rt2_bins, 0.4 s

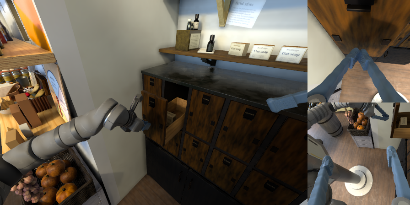R 246 -275 395, 32 71 -62, 85 -50 -14, 124. L 577 -41 128, 55 -47 -70, -75 -64 -16, 0. Camera 110 -12 527, 86 -12 -50, -14 -99 0

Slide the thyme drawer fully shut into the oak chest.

0 128 128 128 128 128 128 0 160 90 128 123 127 126 255
